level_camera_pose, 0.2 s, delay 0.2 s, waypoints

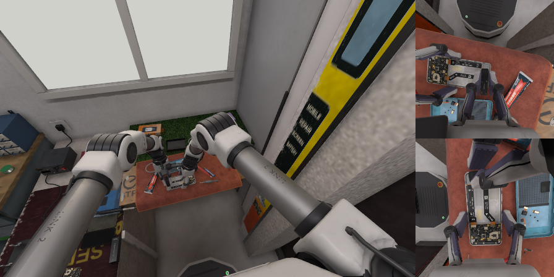R -132 792 425, -31 95 -9, -28 0 96, 71. L -203 763 401, 15 93 -34, -92 0 -38, 15. Camera 807, 0 74 67, 100 0 0
R467698356469595491472500596071 L449691350515593466408500462015

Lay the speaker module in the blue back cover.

R467699356469595491472500596061 L449690354522593470418500442012
